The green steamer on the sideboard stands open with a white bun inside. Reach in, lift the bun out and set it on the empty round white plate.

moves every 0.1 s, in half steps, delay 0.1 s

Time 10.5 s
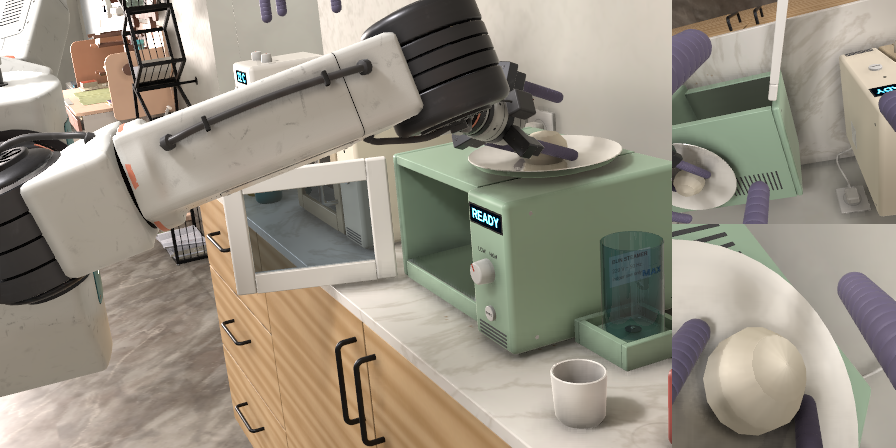C517 R573573575574537556530407523091e517524444 L483523615500600500464500593116e389489615

R466468470500500500507
R455458464
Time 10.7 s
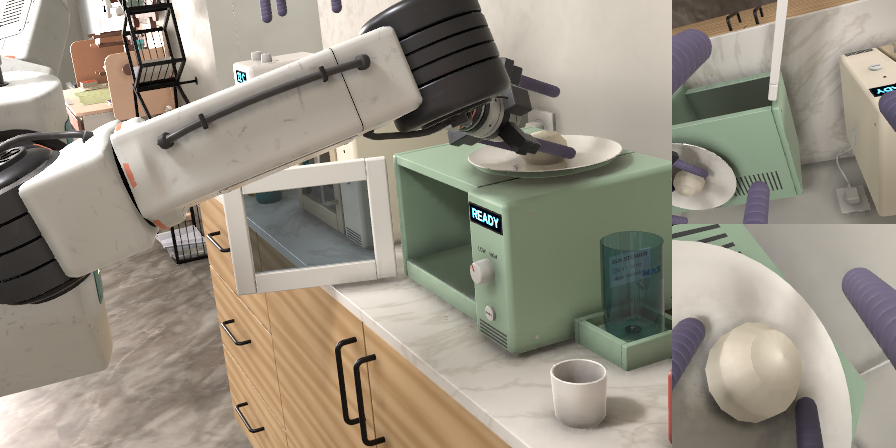C517 R571571573574537556530407523097e516522442 L483523615500600500464500593116e389489615

R448452460500500502507
R442450457
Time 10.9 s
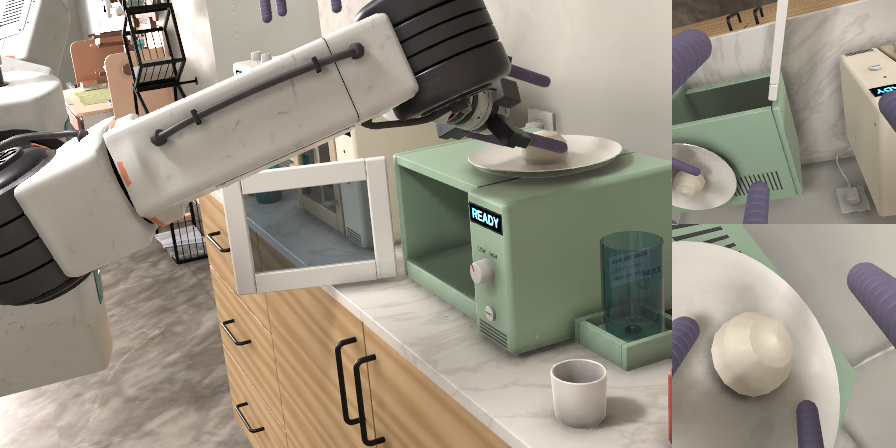C517 R564565568574537556530407523109e515516435 L483523615500600500464500593116e388489615

R442448455500500500504e489468461
R448454460
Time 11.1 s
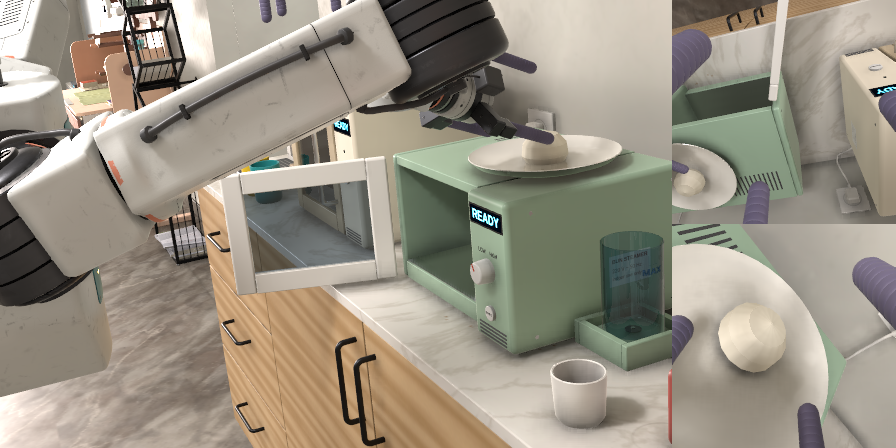C517 R558559564574537556530407523115e514512430 L483523615500600500464500593116e389489615

R459462467
R473474477
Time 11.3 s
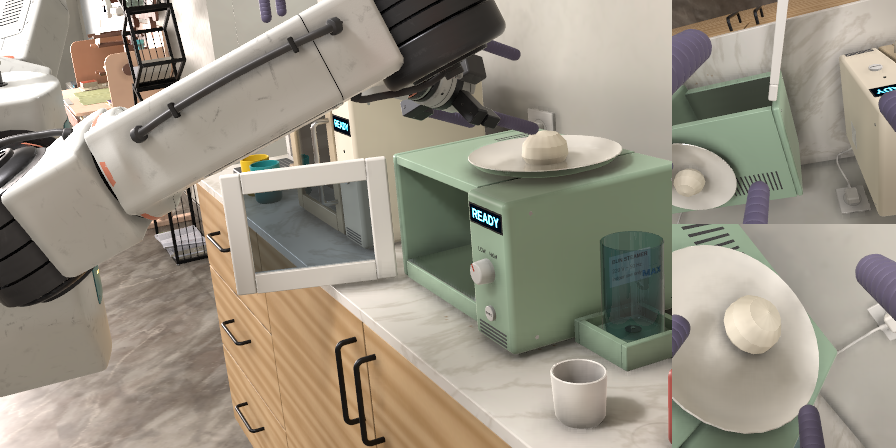C517 R554556560574537556530407523115e513510428 L483523615500600500464500593116e389489615

R482484486
R491492491
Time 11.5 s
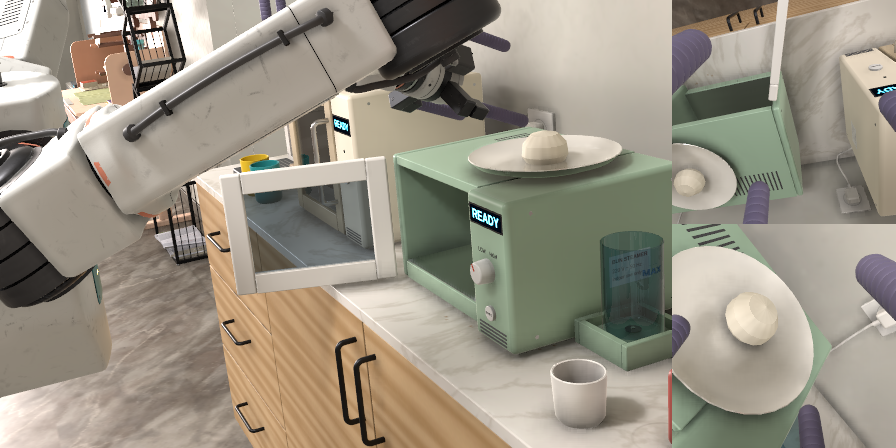C517 R550552558574537556530407523115e512507426 L483523615500600500464500593116e389489615

hold
R500498498
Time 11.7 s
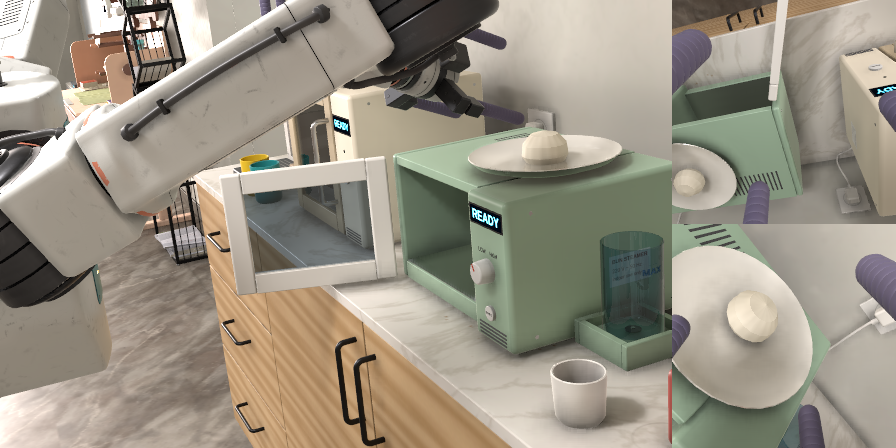C517 R549552557574538556530407523115e511507425 L483523615500600500464500593116e389489615

hold
hold
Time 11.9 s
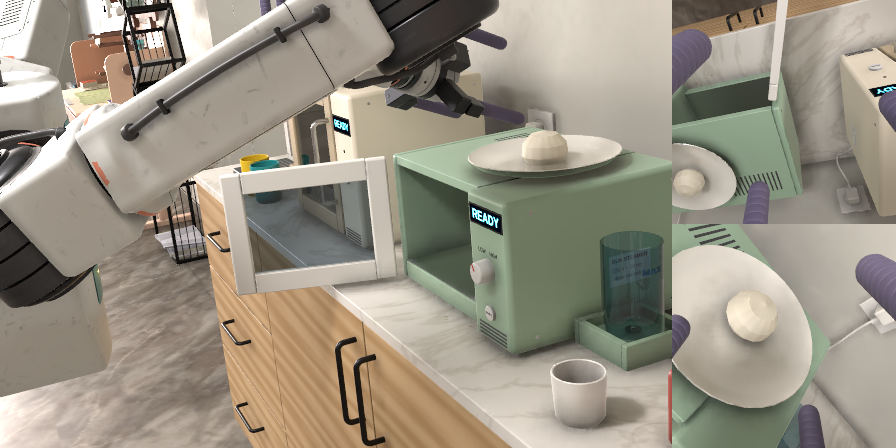C517 R550552557574538556530407523115e511507425 L483523615500600500464500593116e389489615

hold
hold
